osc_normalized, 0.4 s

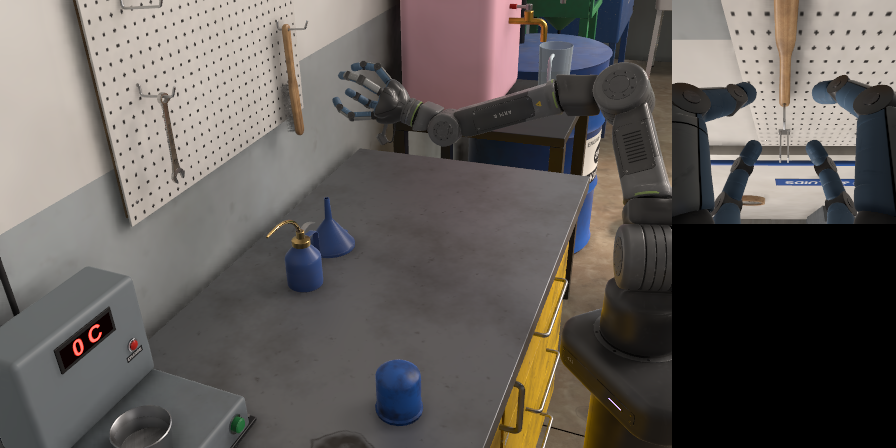R 348 -647 1203, 67 -68 31, 35 65 67, 71, tips 0 -44 146, 44 0 147, 0 44 147, -44 0 146. Camera 842 826 1694, -25 -84 -48, -94 32 -7

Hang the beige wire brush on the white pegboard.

done
